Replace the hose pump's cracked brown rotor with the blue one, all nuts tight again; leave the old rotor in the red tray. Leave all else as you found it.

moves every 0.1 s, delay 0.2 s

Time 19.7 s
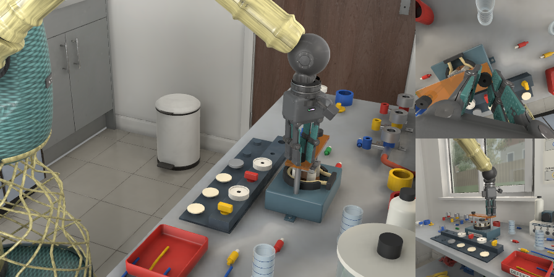C526 R551641526500600500413500450024e454523561

R500500500500444500500
R499500500500445500500
R499500500500445500500
R499500500500444500500
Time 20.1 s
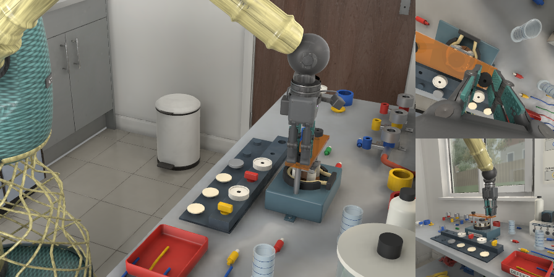C526 R551641526500600500489500401024e449522542

R499500500500444500500
R499500500500444500500
R499500500500444500500
R499500500500444500500
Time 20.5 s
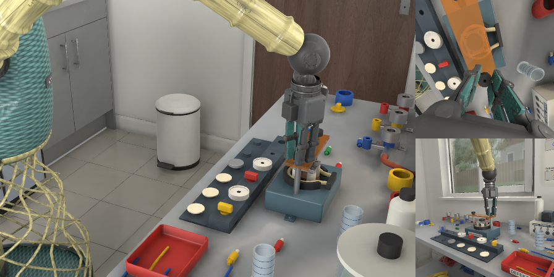C526 R552641526500600500559500419024e447524531

R499500501500444499500
R499500501500444499500
R499500501500445499500
R499500501500447500500
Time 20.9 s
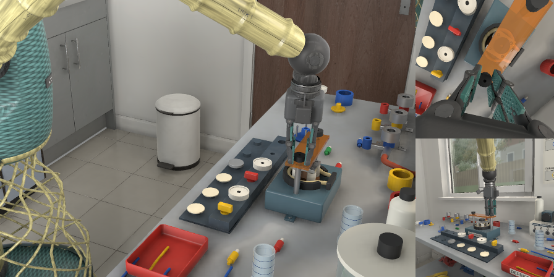C526 R552641526500600500599500490024e445528517

R499500501500455500500
R499500501500467499500e498507489
R499500501500482500500
hold
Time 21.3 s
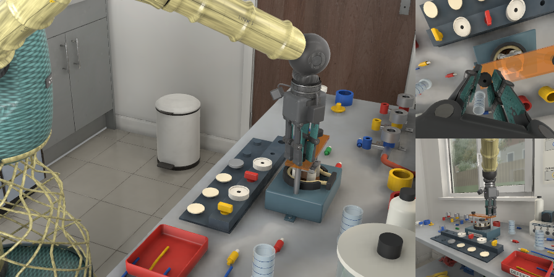C526 R552641526500600500579500562024e443535506

hold
R499500501500512500512
R499500501500526500500
R500500501500541500500
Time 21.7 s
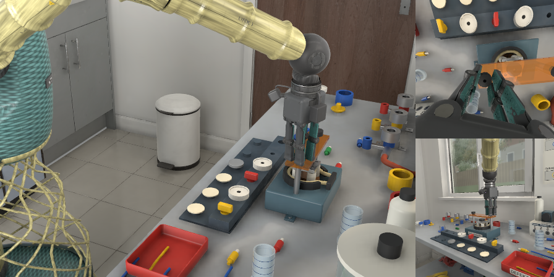C526 R552641526500600500579500561028e443535507

R500499501500551500500
R500499502500555500500
R500499501500555500500
R500499500500555500500
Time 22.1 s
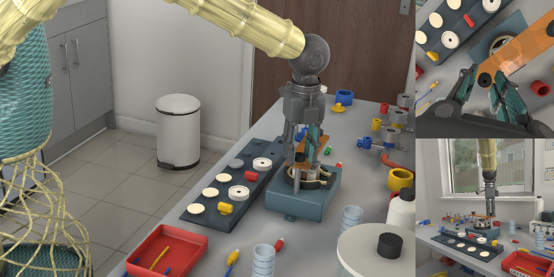C526 R551641526500600500600500495036e445529517

R500499499500556500500
R500500501500556500500
R500500501500555500500
R500500500500555500500
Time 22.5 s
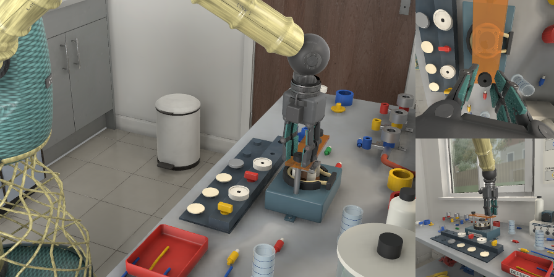C526 R551641526500600500563500422036e447524531

R499499499500555500500
R499500500500556500500
R500500501501556500500
R500500501501555500500
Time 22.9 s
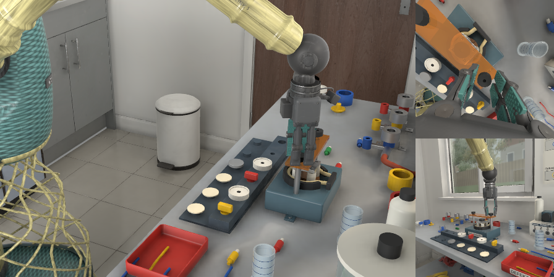C526 R551641526500600500484500401036e450522546

R500499500500555500500
R500499500500555501500
R500500501500556501500
R499501501500556500500
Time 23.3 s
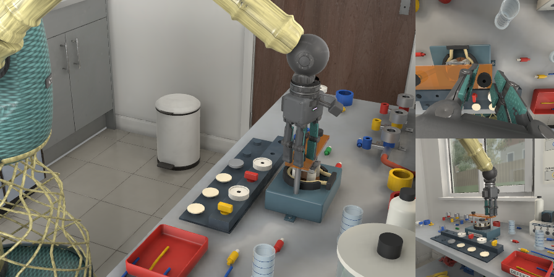C526 R551641526500600500416501445036e453523561

R499500500500555500500
R500499500500555500500
R500500501501555500500
R500501501501555500500
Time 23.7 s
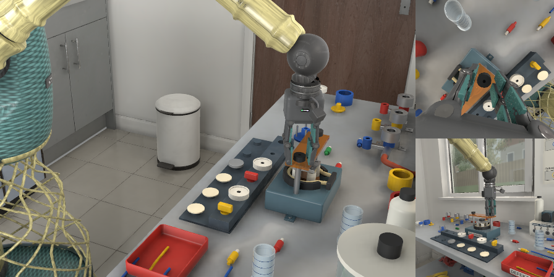C526 R551641526500600500403500526036e457527575

R499500500500556500500
R499500500500556500500
R500500500500555500500
R500500500500555501500
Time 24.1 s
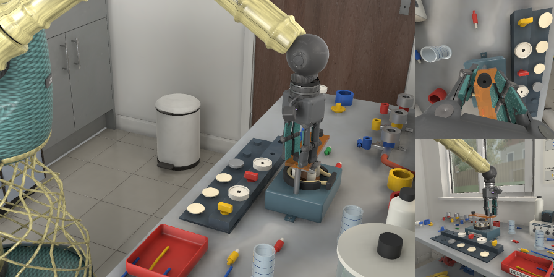C526 R551641526501600500454500589036e460533587

R500500500501554501500
R500500500500545500500
R500500500500530500481
R499500500500506500500e501504504
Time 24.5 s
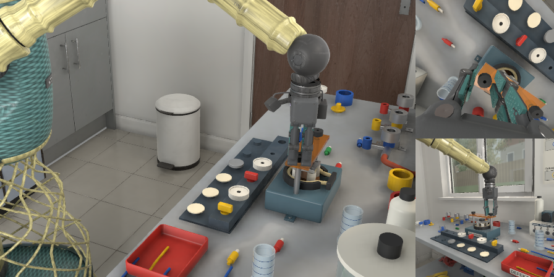C526 R551641525500600500529500596036e463540595

R500500500500481500500
R499500500499461500500
R499500500499449500500
R499500500500445500500
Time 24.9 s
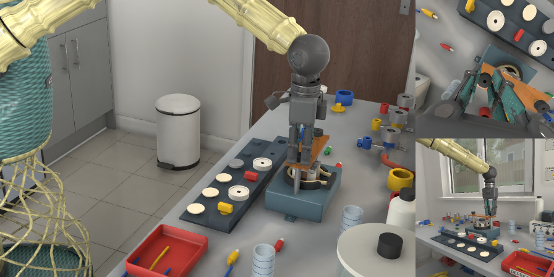C526 R551642526500600500510500600024e462539593

R499500500500444500500
R499499500500444500500e493484477
R499499500500444500500
R499499500499444500500
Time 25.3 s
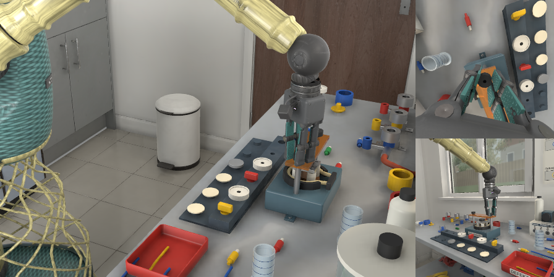C526 R551642526500600500433500574024e459532583

R499499500499444500500
R499499500500444500500
R499499500500444500500
R499499500500443500500
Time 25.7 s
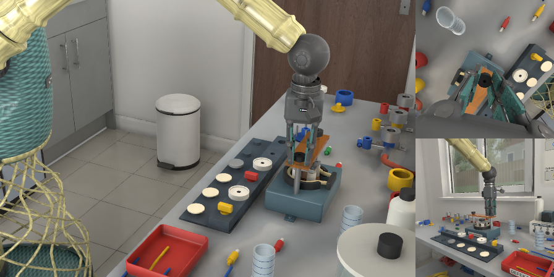C526 R551642526500600500401500511024e457527574

R499499500500444500500
R499499500500445500500
R499499500500444500500
R499499500500444500500
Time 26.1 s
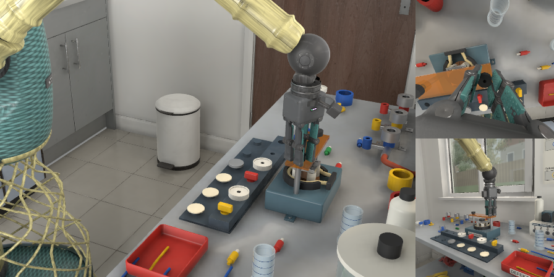C526 R551642526500600500433500426024e452522556

R499499500500445500500
R499499500500445500500
R499499500500444499500
R499499500500444499500
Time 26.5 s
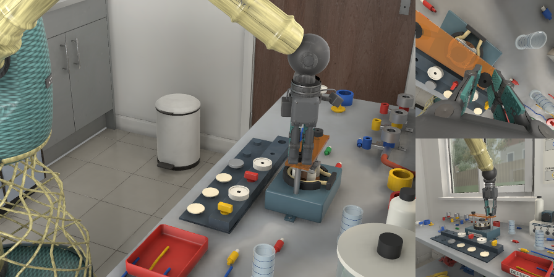C526 R552641526500600500510500401024e449522541

R499500500499444500500
R499500500499444500500
R499500501500445499500
R499500500500444499500
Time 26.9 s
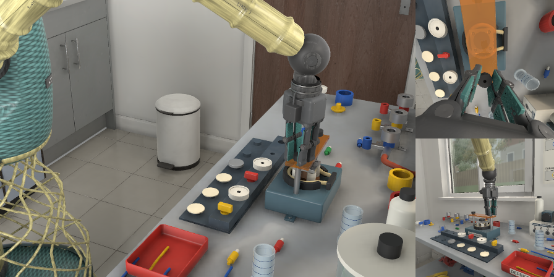C526 R552641526500600500581500441024e446525526

R499500500500444499500
R499500501500444499500
R499500501500447499500
R499500501500456500500
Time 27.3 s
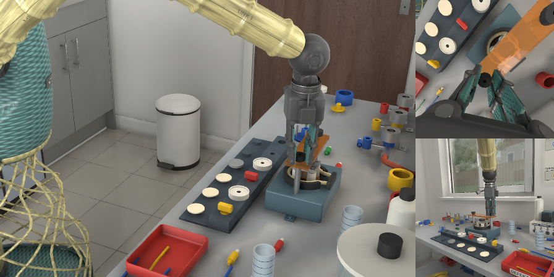C526 R552641526500600500598500521024e444531513

R499500501500467500500
R499500501500482499500
hold
hold
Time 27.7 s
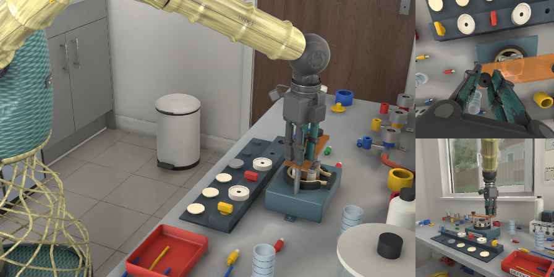C526 R552641526500600500576500565024e443535506

R499500500500512500512
R499500500500526500500
R499500501500541500500
R500499501501551500500
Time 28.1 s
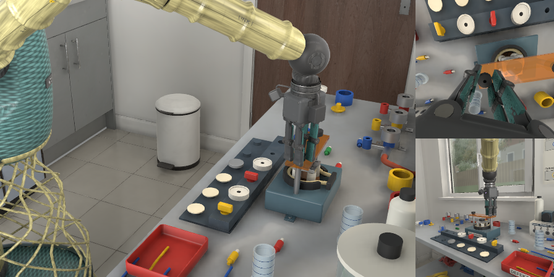C526 R551642526500600500586500551037e443533509

R500498501501555500500
R500499500500556500500
R500499501500556500500
R500499501500555500500
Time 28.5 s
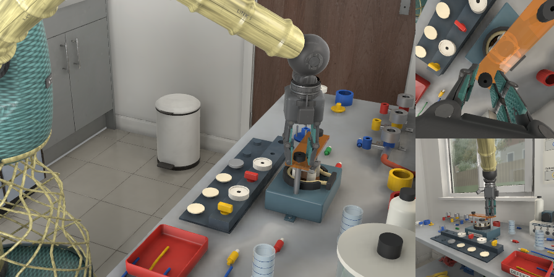C526 R551641526500600501599500485036e444529516

R500499500500555500500
R500500500500556500500
R500500501500556501500
R500500501500556501500
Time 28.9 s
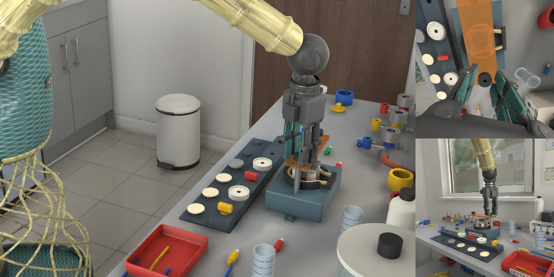C526 R551641526501600501555500416036e447523531

R500499501500555500500
R499499500500555500500
R499499500500555500500
R500500501501556500500
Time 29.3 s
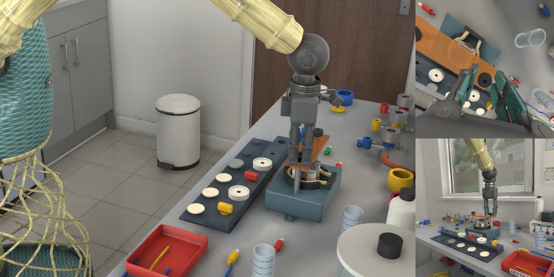C526 R551641526500600500475500403036e450522546

R500500501501556500500
R500500500500555500500
R500500500500555501500
R500500501500556501500
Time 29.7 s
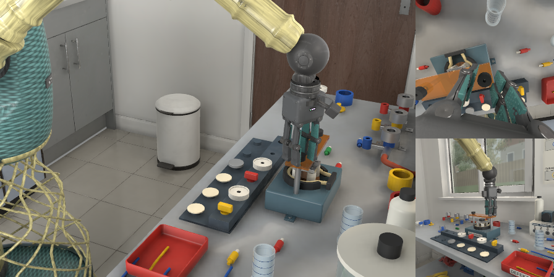C526 R551641526501600501407501464036e454524565

R500500500500556500500
R499500500500555500500
R499499500500555500500
R500500500500556500500
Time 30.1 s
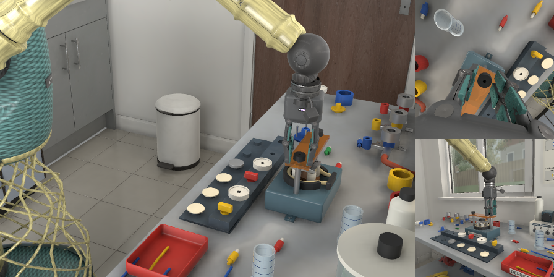C526 R551641526500600500411500545036e458529578

R500501501500556500500
R500500501501555500500
R499500500501555500500
R499499499500554500500
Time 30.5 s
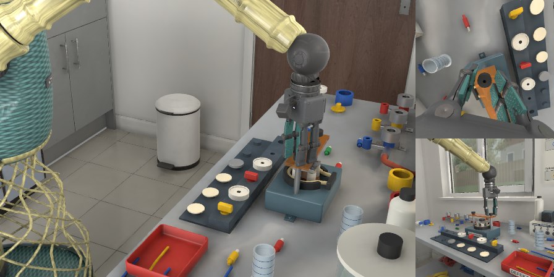C526 R551641526500600501473500596036e461535589

R499500500500545500500
R500500501500530500481
R500500500500505500500e502505504
R500500500500481500500
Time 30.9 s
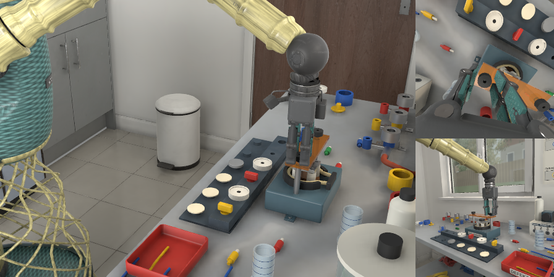C526 R551641526501600500538499593034e463541596

R499500500499462500500
R499499500499450500500
R499499500500444500500
R499499500499443500500
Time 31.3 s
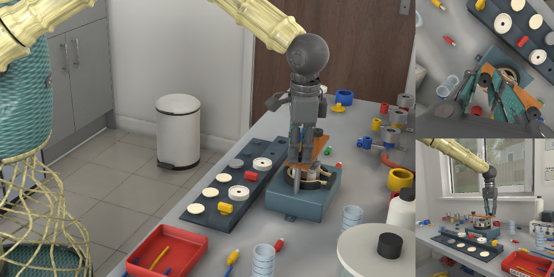C526 R551641526501600500501500600024e462539594

R499499500499443500500
R499499500500444500500
R499499500500444500500
R499499500500444500500e492486473
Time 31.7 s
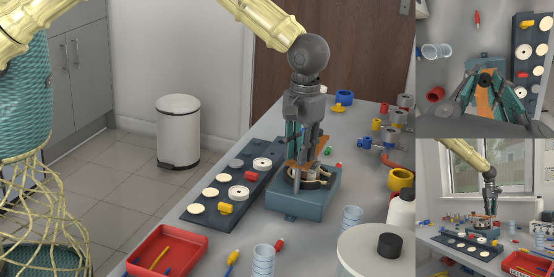C526 R551641526500600500419500559024e458530580

R499498500500444500500
R499498500500444500500
R499498500500443500500
R499498500500444500500
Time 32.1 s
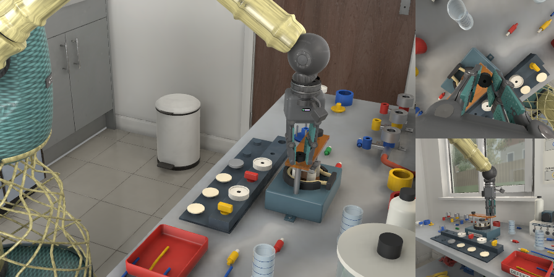C526 R551641526500600500402500480024e455524568

R499498500500444499500
R499498500500444499500
R499498500499444500500
R499498500499444500500
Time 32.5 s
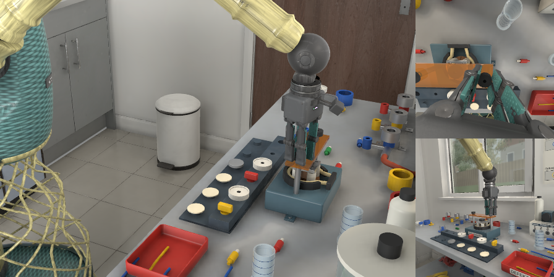C526 R551641526500600500450500414024e451522553

R499498500500444500500
R499498500500444500500
R499498500500444499500
R499497500500444499500
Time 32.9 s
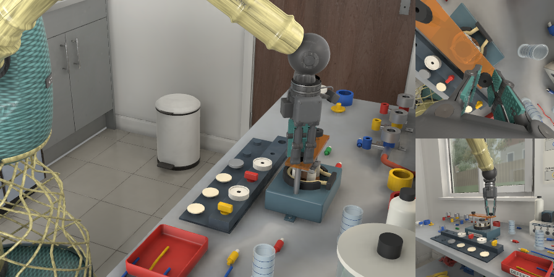C526 R552641526500600500520500402024e449522541

R499497500499445499500
R499497501499444499500
R499497501500444499500
R499497501500444499500
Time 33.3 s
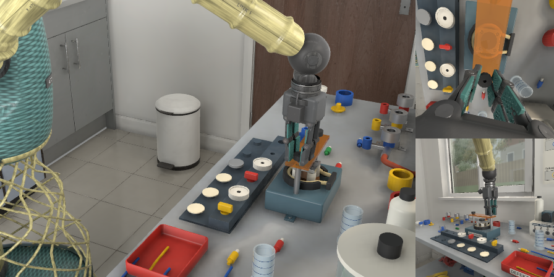C526 R552641526500600500586500450024e446525526

R499498501500445500500
R500500500500447500500
R500501501500455500500
R500500501500467500500
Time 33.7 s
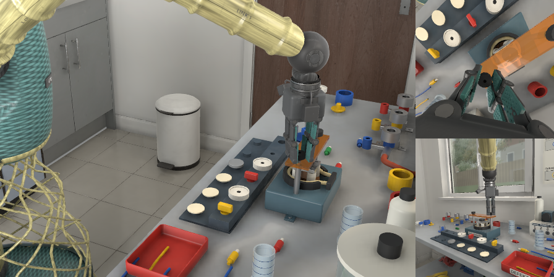C526 R551640526500600500595500530024e444530513

R500499502500482500500
R500499501
hold
hold
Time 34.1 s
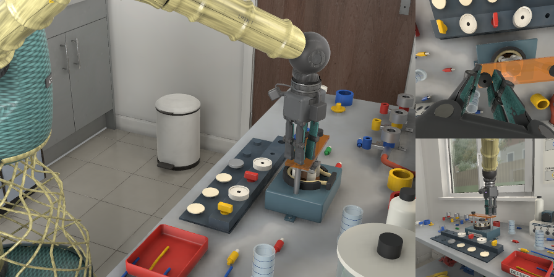C526 R552640526500600501575500566024e443534506

R500495501
R499491500499501500500
R493490494499503500500
R486494486500506500500
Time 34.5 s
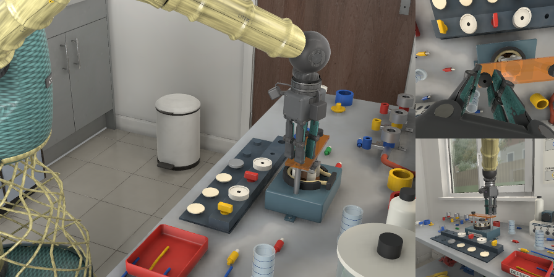C526 R552639526500600500576500565024e442534507

R477502476500507500500
R471510470500507500500
R469519468500508501500
R471526470500508501500
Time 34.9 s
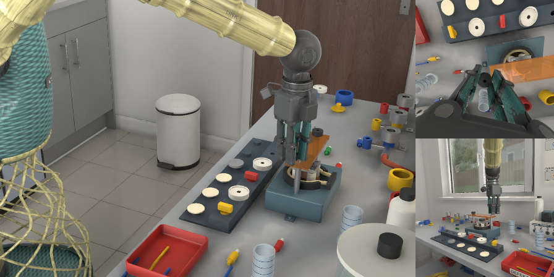C526 R544638519501600500581500559024e437531503

R477536476500507500500e490509481
R481543481500507500500
R487547487500507500500
R493547493500507500500
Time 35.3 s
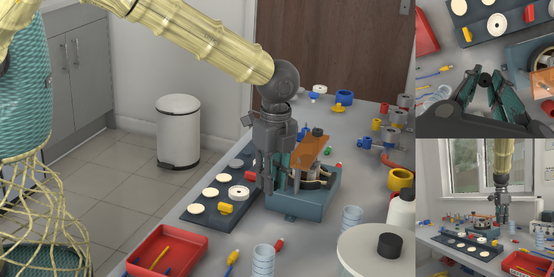C526 R532654506500600500587500549024e430533492

R496541497499506500500
R498532499499504500500
R499521500
R500513500500501500500
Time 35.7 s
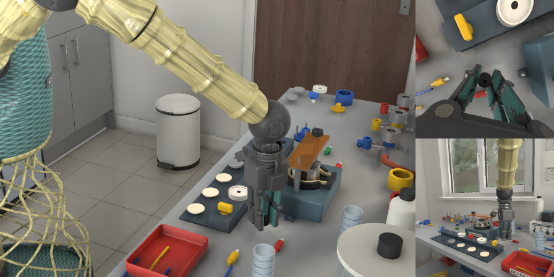C526 R530672504500600500591500541024e436540493

R500507500
R500505501
R500503502
hold
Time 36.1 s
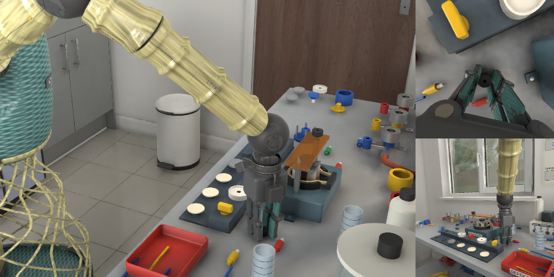C526 R530676503500600500592500540024e438542493

hold
hold
R500500500
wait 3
R500500501500500500512
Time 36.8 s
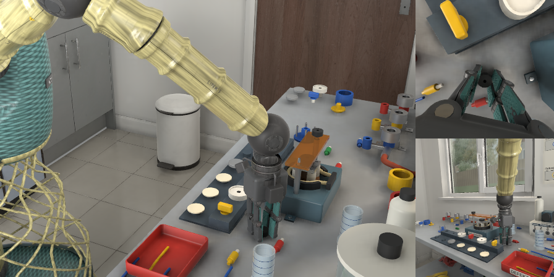C526 R530676504500600500592500540024e438542493

hold
hold
hold
R500497501
R500491501
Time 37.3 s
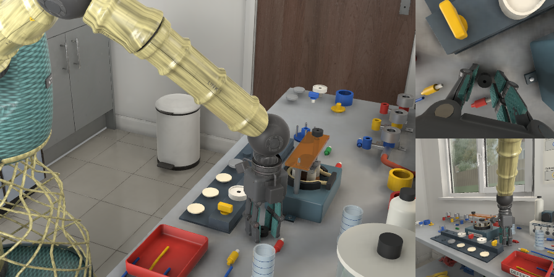C526 R530677504500600500592500540037e438542493

R500482501500503499500
R500471502500511499500
R501462504500517500500
R505455508500519501500
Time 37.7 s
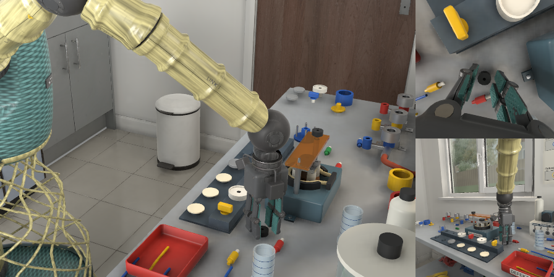C526 R530671504501600500593499536037e435538494

R508454512500519500500
R512455518500519500500
R515459524500520501508
R520464530500520501500
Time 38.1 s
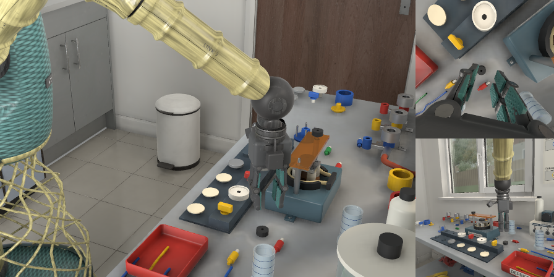C526 R533653508501600500600499509037e432527502

R523471534500519500500
R525477537500519500500
R526483539500519500500
R527488541500520500500
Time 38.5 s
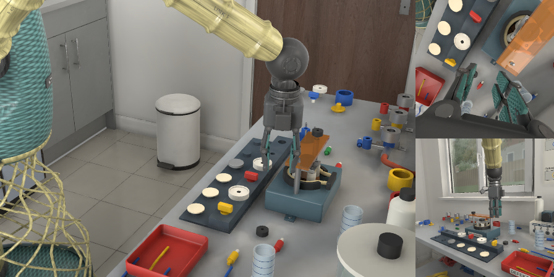C526 R541638521500600500598500479045e438521517

R528492542500520500500
R528493541500519499500
R528495541500519499500
R527496541501519500500
